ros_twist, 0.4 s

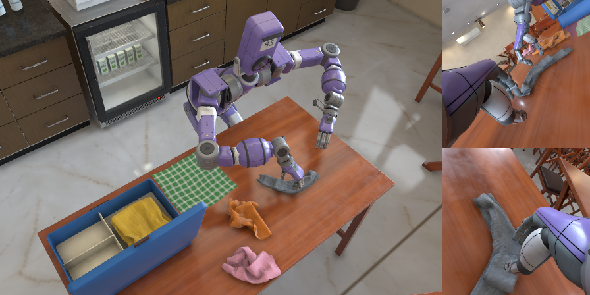R 544 -85 54, -14 -8 -99, 85 51 -16, 42, tips 15 18 125, 21 76 125, 4 75 125, -13 76 121. L 481 160 74, 24 -35 -91, -52 74 -42, 30, tips 15 -24 125, 21 -69 126, 4 -69 125, -13 -69 122. Base. Camera 1142 -976 1486, -50 41 -77, 61 80 3

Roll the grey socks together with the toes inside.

right_twist: {linear: {x: -0.018, y: -0.010, z: 0.022}, angular: {x: 0.26, y: -0.45, z: 0.02}}
right_gripper: {position: 0.042}
right_thumb: {thumb_x: 0.000, thumb_y: 0.000, thumb_z: 0.000}
right_index: {index_x: 0.000, index_y: 0.000, index_z: 0.000}
right_middle: {middle_x: 0.000, middle_y: 0.000, middle_z: 0.000}
right_ring: {ring_x: 0.000, ring_y: 0.000, ring_z: 0.000}
left_twist: {linear: {x: 0.000, y: 0.000, z: 0.000}, angular: {x: 0.00, y: 0.00, z: 0.00}}
left_gripper: {position: 0.030}
left_thumb: {thumb_x: 0.000, thumb_y: 0.000, thumb_z: 0.000}
left_index: {index_x: 0.000, index_y: 0.000, index_z: 0.000}
left_middle: {middle_x: 0.000, middle_y: 0.000, middle_z: 0.000}
left_ring: {ring_x: 0.000, ring_y: 0.000, ring_z: 0.000}
cmd_vel: {linear: {x: 0.000, y: 0.000}, angular: {z: 0.000}}
